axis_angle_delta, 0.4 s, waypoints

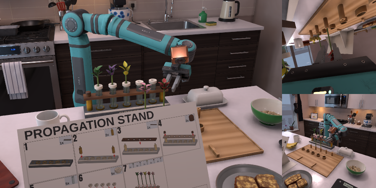R 485 345 131, 76 -50 -42, 55 84 -1, 24. Camera 1488 79 582, -90 14 -42, 15 99 -1

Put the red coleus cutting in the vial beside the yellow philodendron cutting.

position: 5.7 -3.7 -0.3; rotation: 0.20 -0.98 0.04 0.1
